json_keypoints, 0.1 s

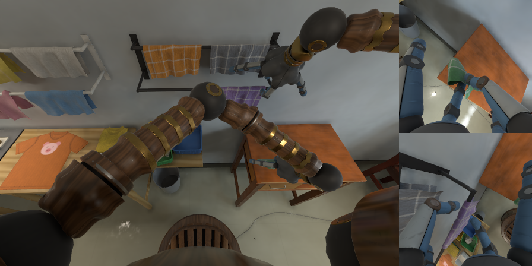R 631 -270 465, 50 1 -86, -82 33 -47, 44, tips 0 -31 179, 146 0 157, 0 32 179, -146 0 158. L 427 -375 169, 56 1 -83, 83 -3 56, 0, tips 0 10 182, 122 0 175, 0 -10 184, -120 0 176. Base. Head 0 54. Camera 109 -6 860, 58 0 -82, 0 -100 0
{"right": {"points": [570.6, -271.8, 569.0, 656.9, -280.8, 480.3, 605.0, -259.9, 450.3], "thumb": [0.0, -31.5, 178.9], "index": [146.3, 0.0, 157.1], "middle": [0.2, 31.7, 179.0], "ring": [-145.8, 0.0, 157.5]}, "left": {"points": [360.0, -376.0, 269.0, 435.3, -375.7, 175.0, 418.7, -375.1, 163.9], "thumb": [0.0, 9.7, 181.8], "index": [121.8, 0.0, 175.0], "middle": [-0.4, -9.8, 183.7], "ring": [-120.4, 0.0, 175.6]}, "base": [0.0, 0.0, 0.000], "head": [-0.002, 0.951]}

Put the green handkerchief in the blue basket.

{"right": {"points": [570.5, -271.6, 569.1, 656.8, -280.7, 480.4, 604.8, -259.8, 450.4], "thumb": [0.0, -31.4, 178.9], "index": [147.2, 0.0, 156.6], "middle": [0.3, 31.8, 178.6], "ring": [-146.1, 0.0, 157.3]}, "left": {"points": [371.7, -335.2, 278.7, 444.3, -333.1, 182.7, 427.4, -333.1, 172.0], "thumb": [0.0, -7.2, 172.1], "index": [121.5, 0.0, 175.1], "middle": [-0.4, 14.8, 170.5], "ring": [-119.5, 0.0, 176.2]}}
